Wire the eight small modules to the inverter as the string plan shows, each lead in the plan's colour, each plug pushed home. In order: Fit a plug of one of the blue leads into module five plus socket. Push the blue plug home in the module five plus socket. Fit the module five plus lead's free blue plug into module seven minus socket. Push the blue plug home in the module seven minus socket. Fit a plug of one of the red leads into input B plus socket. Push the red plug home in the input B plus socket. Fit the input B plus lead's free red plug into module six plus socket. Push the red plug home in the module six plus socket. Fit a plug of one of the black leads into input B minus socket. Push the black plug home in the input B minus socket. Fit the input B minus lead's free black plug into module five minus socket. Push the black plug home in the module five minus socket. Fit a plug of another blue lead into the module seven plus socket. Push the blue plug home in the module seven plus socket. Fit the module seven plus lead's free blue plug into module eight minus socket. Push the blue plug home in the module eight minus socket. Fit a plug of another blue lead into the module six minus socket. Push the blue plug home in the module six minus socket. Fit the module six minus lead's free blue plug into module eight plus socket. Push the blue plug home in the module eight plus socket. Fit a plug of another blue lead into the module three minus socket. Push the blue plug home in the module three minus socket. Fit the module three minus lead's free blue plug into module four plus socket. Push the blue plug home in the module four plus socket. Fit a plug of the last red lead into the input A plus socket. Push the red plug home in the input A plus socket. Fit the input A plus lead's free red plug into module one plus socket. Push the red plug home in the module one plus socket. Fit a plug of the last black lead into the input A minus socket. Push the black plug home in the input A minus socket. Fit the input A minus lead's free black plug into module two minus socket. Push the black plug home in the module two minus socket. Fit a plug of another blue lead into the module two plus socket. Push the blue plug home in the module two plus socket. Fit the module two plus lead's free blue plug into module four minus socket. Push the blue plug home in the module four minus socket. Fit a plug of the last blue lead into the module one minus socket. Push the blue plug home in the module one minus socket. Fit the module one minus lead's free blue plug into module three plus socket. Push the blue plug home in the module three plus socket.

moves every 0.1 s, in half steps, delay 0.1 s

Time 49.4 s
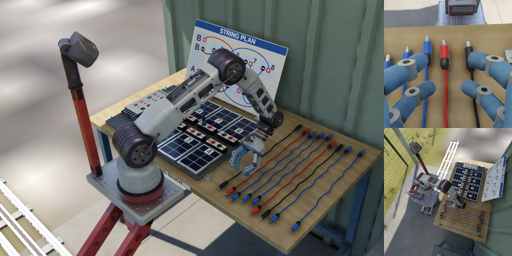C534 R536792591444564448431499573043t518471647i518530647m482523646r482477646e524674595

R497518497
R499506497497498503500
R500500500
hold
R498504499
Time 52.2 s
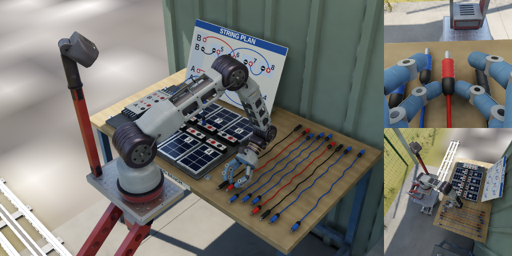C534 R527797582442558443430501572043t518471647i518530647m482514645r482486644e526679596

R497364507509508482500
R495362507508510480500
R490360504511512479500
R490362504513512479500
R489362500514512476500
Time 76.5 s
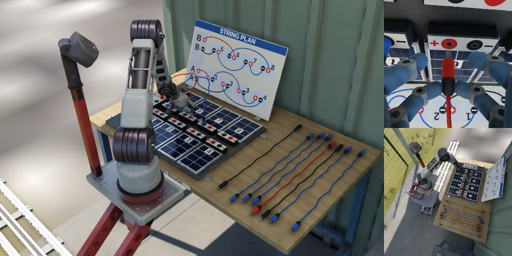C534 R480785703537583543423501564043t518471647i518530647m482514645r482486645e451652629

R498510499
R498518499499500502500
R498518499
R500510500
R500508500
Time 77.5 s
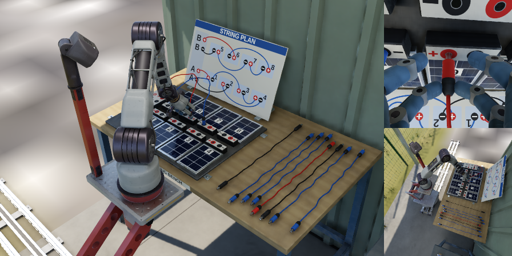C534 R480790703536583542423501564043t518471647i518530647m482514644r482486645e451655631

hold
R500506500
R500512500
R500516500
R500516500
hold
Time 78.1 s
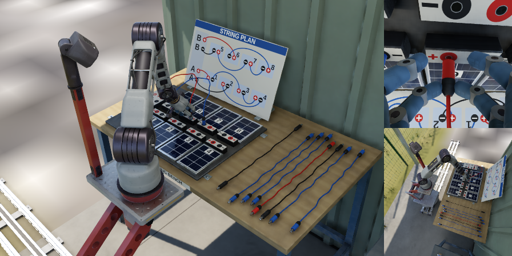C534 R480792703536583542423501564043t518471647i518530647m482514644r482486645e452656632

R500508500
hold
hold
Rm500511500r500489500
Rm500509498r500491498
Rm500509498r500491498
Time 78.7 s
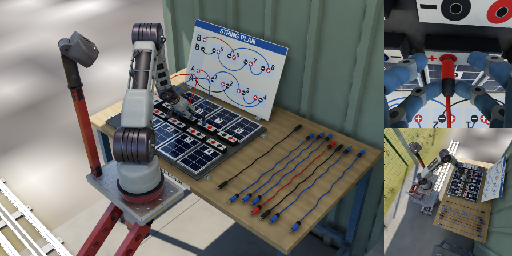C534 R480792703536583543423501564043t518471647i518530647m482516644r482484644e451656632

Rm500509500r500491500
Rm500503503r500497503
Rm500501504r500500504
Rm500498503
hold
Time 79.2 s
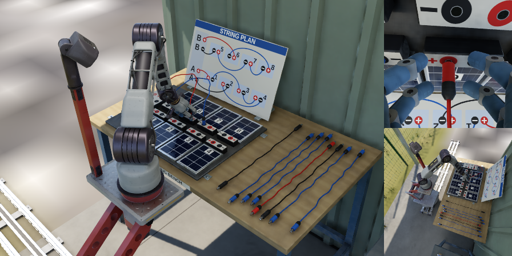C534 R480793703536583542423501564043t518471647i518530647m482525646r482475646e452657633

hold
hold
R500480500503500499500
R497462501505500498500
R497466501
hold
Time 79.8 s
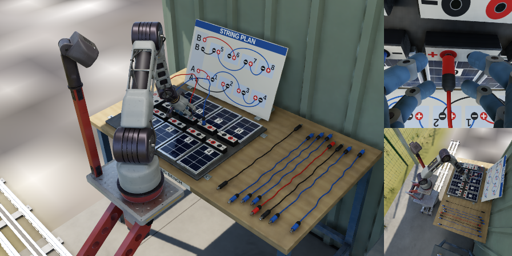C534 R480789703537582544423500564043t518471647i518530647m482523646r482477647e451654631

hold
hold
Rm500491500r500509500
Rm500480493r500520493
Rm500480493r500520493
Rm500481491r500519491
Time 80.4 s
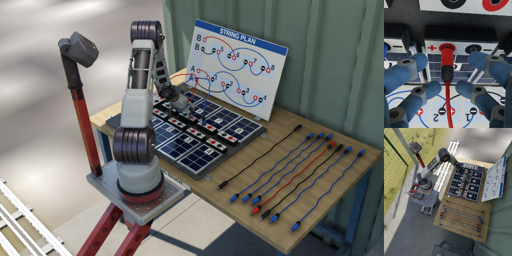C534 R480788703537582544423500564043t518471647i518530647m482512644r482488644e451653630

Rm500482490r500518490
Rm500482490
Rm500482490r500518490
Rm500482490r500518490
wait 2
R500506500
R502516501
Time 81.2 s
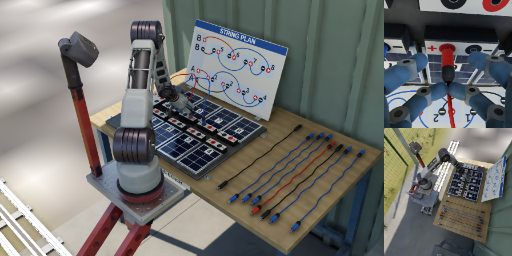C534 R480788703537582544423500564043t518471647i518530647m482507642r482492642e451653630

R502524501m500482490r500518490
R501530498m500482490r500518490
R501532498m500482490
R499532497m500483490r500518490
R499532497
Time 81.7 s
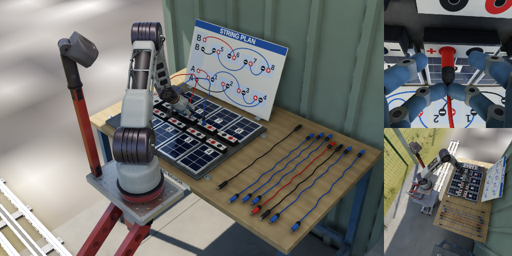C534 R480790704538581546423500564043t518471647i518530647m482506640r482492640e451655632

R499528497
R498512495
R498498495
R498496495
Rm500483490
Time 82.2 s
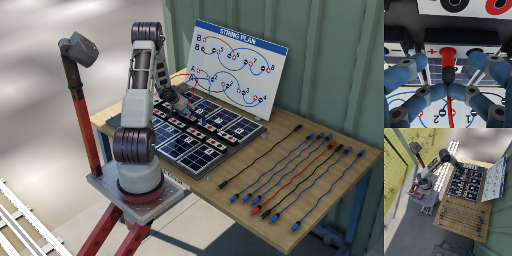C534 R480790704537581545423500564043t518471647i518530647m482506640r482492641e451655631

hold
R498498499r500518490
hold
Rm500505505r500497500
Rm500516507r500489501
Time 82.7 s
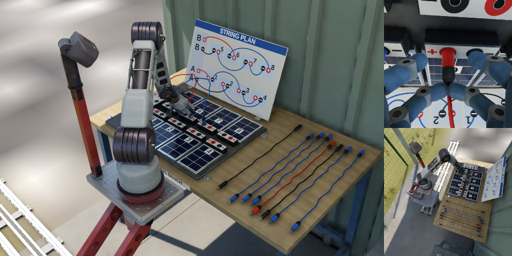C534 R480789703537582544423500564043t518471647i518530647m482506640r482492641e451654631

Rm500518507r500488501
Rm500520505r500487502
Rm500509501r500492503
Rm500502500r500495504
Rm500497499r500498503
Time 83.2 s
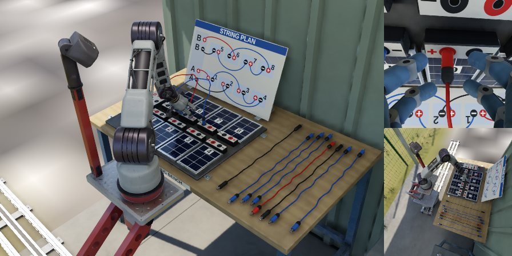C534 R480789703537582544423500564043t518471647i518530647m482526648r482478644e451654631

Rr500500502
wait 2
R488482487
R477464471499500502500
R468448452498496506500
R466448441495492511500
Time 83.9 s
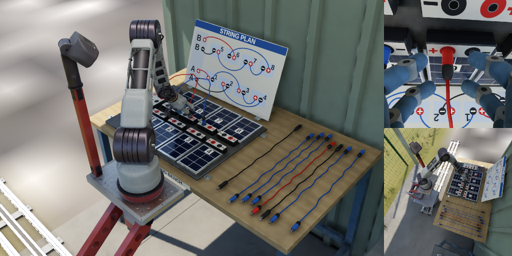C534 R477786701537582544423500564043t518471647i518530647m482523647r482477646e450651628

R459442421494486519500
R456442406489482526500
R455442398488480530500
R458444396485480531500
R472452389483484530500
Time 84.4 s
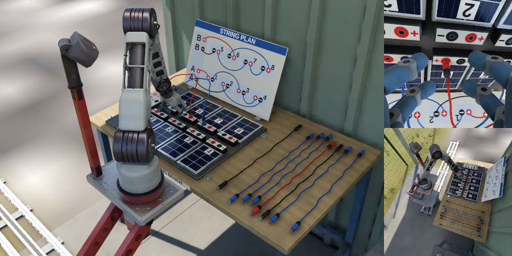C534 R466771681516589542417489554043t518471647i518530647m482523647r482477646e449632609

R489460383480488528500
R519480385476496527500
R547496390472504527500
R574516403469510528500
R591526414466512529500
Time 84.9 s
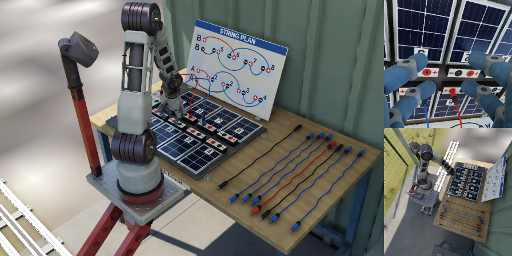C534 R466763652491596527417478551043t518471647i518530647m482523647r482477646e455622589

R603534423465514529500
R604534426465514529500
R606536426465512527500
R606536426463508526500
R606536426464506524500
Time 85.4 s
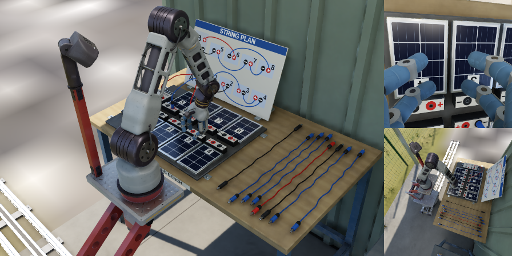C534 R489770631467594502430475567043t518471647i518530647m482523647r482477646e478630592

R605538428463504522500
R605538428461502521500
R604540430462498519500
R597548432460496518500
R584560437458492518500
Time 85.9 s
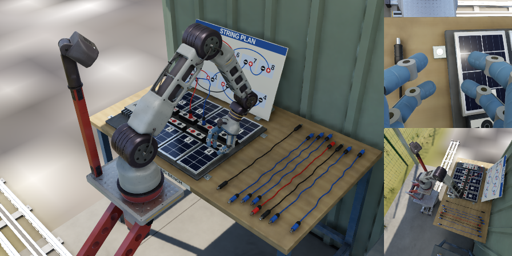C534 R515779612449582474436484576043t518471647i518530647m482523647r482477646e505649595

R558568452459490516500
R533568468464488515500
R511558483473486513500
R501542492482488508500
R499522497490494504500
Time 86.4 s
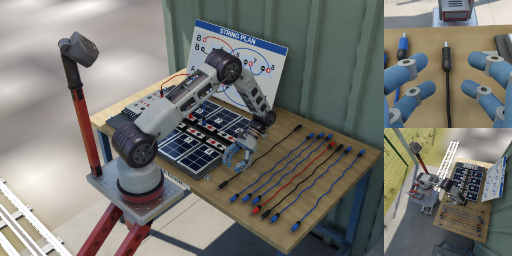C534 R528794600441561446431498573043t518471647i518530647m482523647r482477646e521677602

hold
hold
hold
R489518491
R477534482
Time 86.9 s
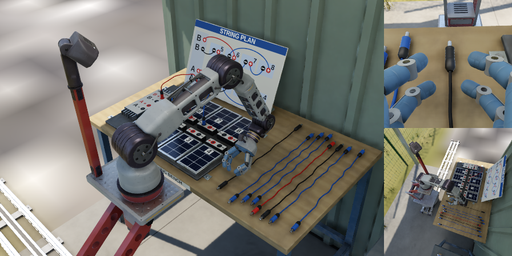C534 R528797599442557442430500571043t518471647i518530647m482523647r482477646e522682604

R467538474
R466530471
R470520473
R477510478
R486502486
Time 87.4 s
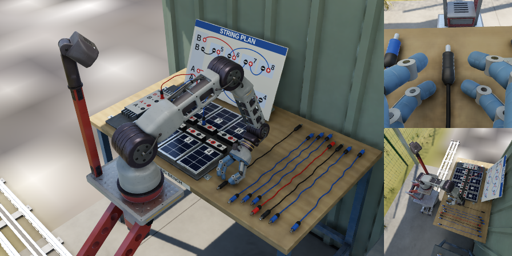C534 R521804593442557442430500571043t518471647i518530647m482523647r482477646e522684604

R494500493
hold
hold
Rm500486499r500514499
Rm500480493r500520493
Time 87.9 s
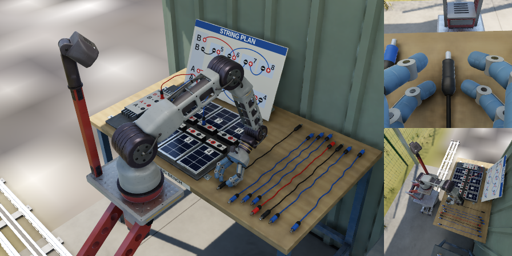C534 R519805591442557442430500571043t518471647i518530647m482523647r482477646e522683604

Rm500480493r500520493
Rm500481491r500519491
Rm500481491r500519491
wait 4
R500474500
R498444499501502498500
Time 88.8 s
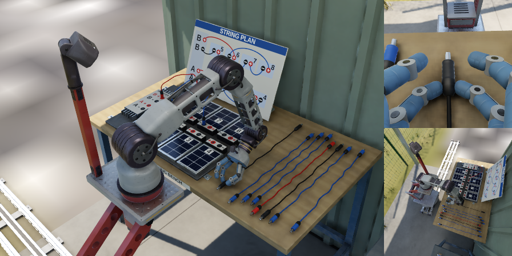C534 R519805591442557442430500571043t518471647i518530647m482514645r482486645e522683604

R496410494500506494500
R496390490499512491500
R492376488500516489500
R490372487502516486500
R487370488502516484500
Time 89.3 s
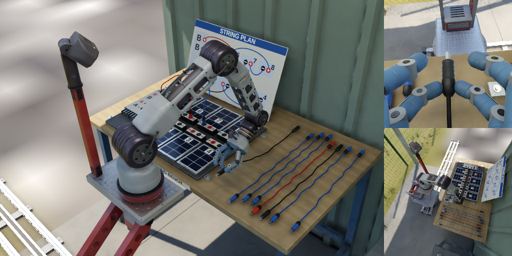C534 R518782590441561447435504576043t518471647i518530647m482514645r482486644e515662596

R487370490503516482500
R484370491506516481500
R481370492507516477500
R479372494510514476500
R478374495511514474500
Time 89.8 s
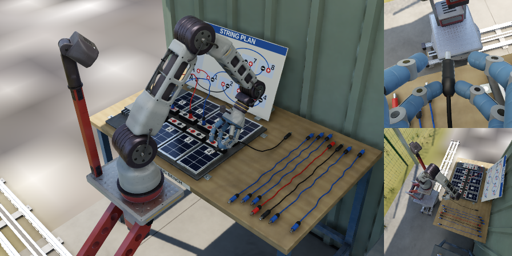C534 R515749588447573458448510585043t518471647i518530647m482514645r482486644e494632580

R477374497513514473500
R477378499514514471500
R477392497514510476500
R479410498514508477500
R483428500512508481500
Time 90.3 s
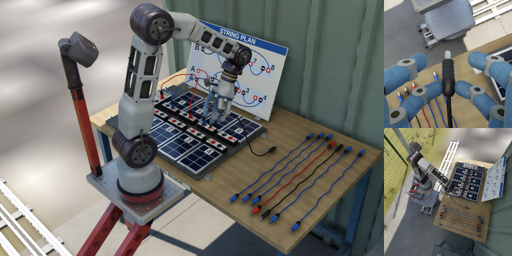C534 R509718587463589473461511591043t518471647i518530647m482514645r482486644e463615561

R483438500510506485500
R486444498510506487500
R484444498508506486500
R482444497509506484500
R484446498510504485500
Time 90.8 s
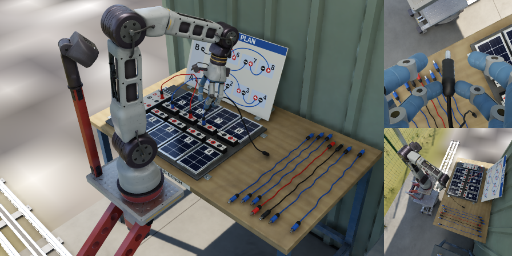C534 R505701587475596484468507594043t518471647i518530647m482514645r482486644e445612549

R480446496512504486500
R478446500510504487500
R474446500510502487500
R471448501510500485500
R461448499513498479500
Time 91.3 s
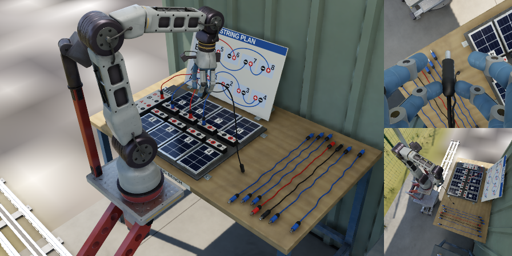C534 R500687587487599494471503596043t518471647i518530647m482514645r482486644e429612540

R452446502512494475500
R440446504514488471500
R432452509517484470500
R423464514515476474500
R425476526513470479500
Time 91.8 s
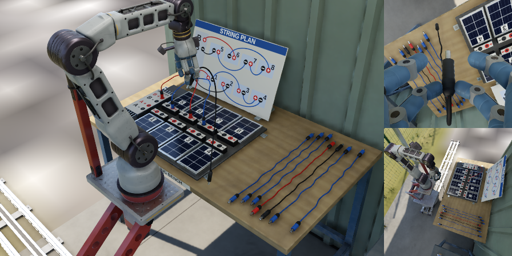C534 R487674589510599506464498593043t518471647i518530647m482514645r482486644e412619520

R432494539508466486500
R437508554504466491500
R445528572496468494500
R450542585491470496500
R458558597486474498500
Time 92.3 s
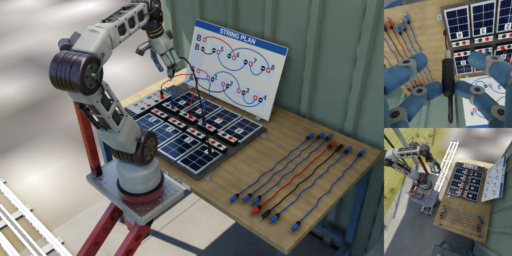C534 R470673600520597515440500580043t518471647i518530647m482514645r482486644e422622503

R464564600482482497500
R471570603481488492500
R471572603484490491500
R471574603489492491500
R471574603490494492500
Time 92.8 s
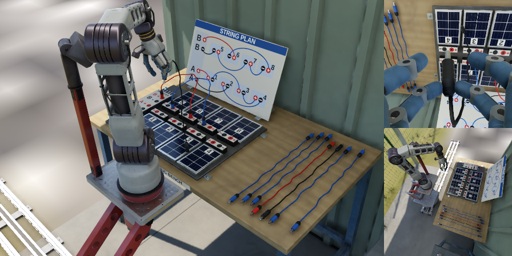C534 R461690625523597503428515568043t518471647i518530647m482514645r482486644e438613530

R472572601493494491500
R472574601496496490500
R470574600498498488500
R470576600500498489500
R470574600505498489500
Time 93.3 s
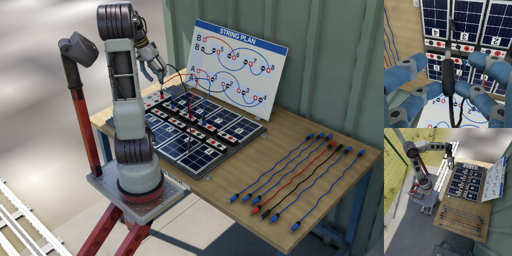C534 R453709651532595497428527564043t518471647i518530647m482514645r482486644e439613565

R472574601506498490500
R472574601509500493500
R472576601511500494500
R472574601514500493500
R472574601514500493500
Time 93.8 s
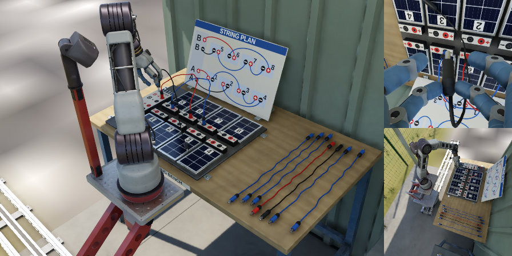C534 R446729676540592501430530565043t518471647i518530647m482514645r482486644e433623595

R473574599515502495500
R473574599517502496500
R472574601519500497500
R474574602520500499500
R477574603522502500500
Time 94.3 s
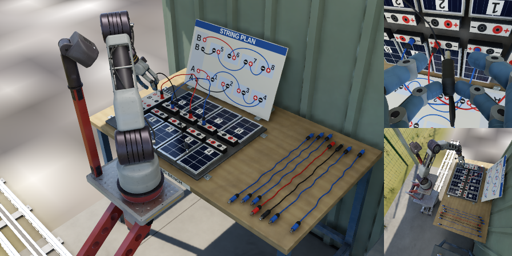C534 R438748702545589512432525569043t518471647i518530647m482514645r482486644e426640617

R481572605523504501500
R481572605523504501500
R483570605524502504500
R484568602526502504500
R489564595524504504500
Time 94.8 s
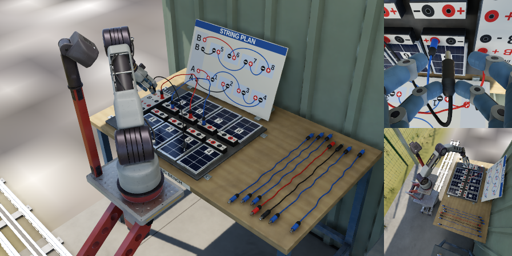C534 R433768729544586526434511574043t518471647i518530647m482514645r482486644e421662635

R495562576518502503500
R500556552512500503500
R506546528508500501500
R507536514
R504520506
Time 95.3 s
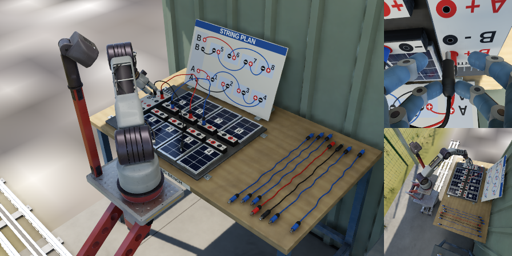C534 R431784746543583537436500577043t518471647i518530647m482514645r482486644e420681644

hold
hold
hold
R500508500
R498516499
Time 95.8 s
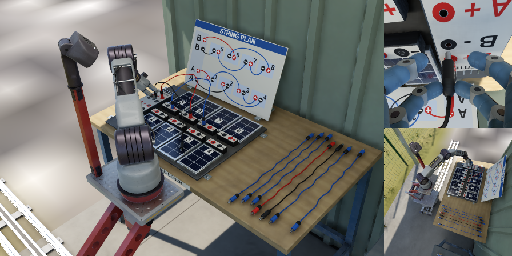C534 R431786747543582537436499576043t518471647i518530647m482514645r482486644e420683645

R498518499
R500510500
R500508500
R500508500
R500508500
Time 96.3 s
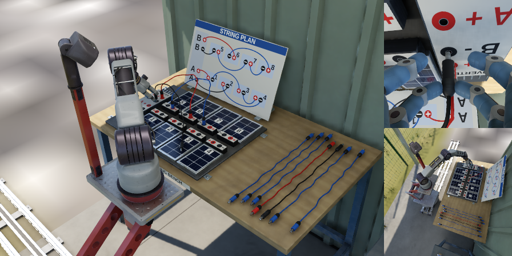C534 R431790746543582537436499577043t518471647i518530647m482514645r482486644e420685646

R500506500
R500504500
hold
hold
R500506500
R502512501
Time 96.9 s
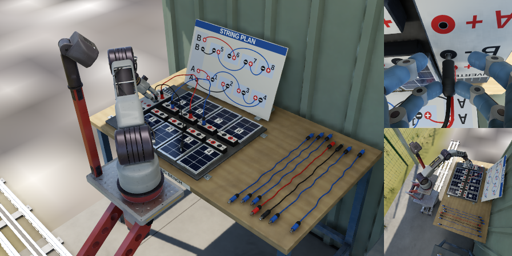C534 R431791747543582537436499576043t518471647i518530647m482514645r482486644e420686646

R502514501
R500516500
R500516500500500500500
hold
hold
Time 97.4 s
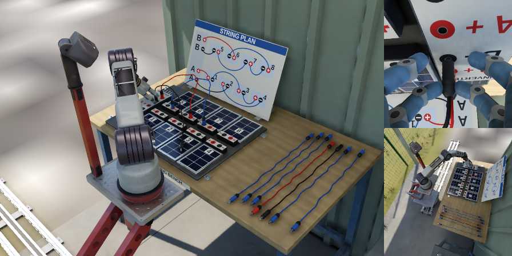C534 R431793747543582538436499576043t518471647i518530647m482514645r482487644e420688646

hold
Rm500512500r500489500
Rm500510499r500491498
Rm500510498r500491498
Rm500508500r500491500
R500498500m500502502r500496503
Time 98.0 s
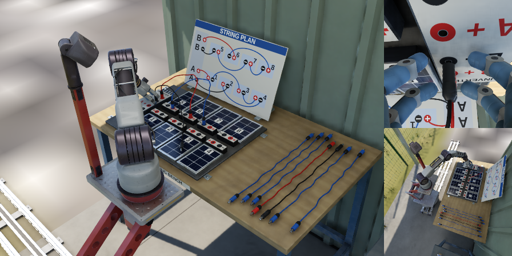C534 R431794747543582538436499576043t518471647i518530647m482523643r482479642e420688647

Rm500499503r500499504
Rr500502503
Rm500497501
hold
hold
R499480502498500499500
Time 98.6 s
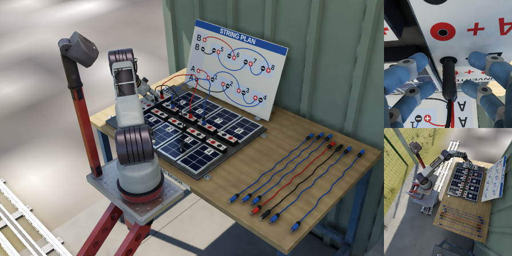C534 R431793747543582538436499576043t518471647i518530647m482523646r482477646e420688647

R499462502
R499466502
hold
hold
hold
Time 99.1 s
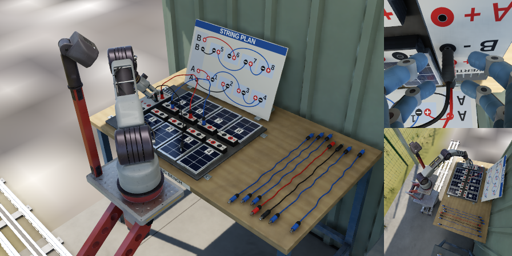C534 R431788747544582537436500576043t518471647i518530647m482523646r482477646e420685646

Rm500490501r500510501
Rm500480493r500520493
Rm500480493r500520493
Rm500481491r500519491
Rm500482490r500518490
Rm500482490r500518490
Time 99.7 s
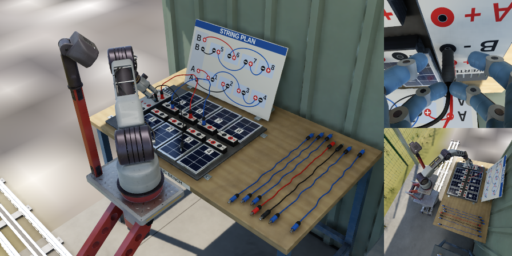C534 R431788747544582537436500576043t518471647i518530647m482508643r482491643e420685646

hold
Rm500482490r500518490
R500498500
hold
hold
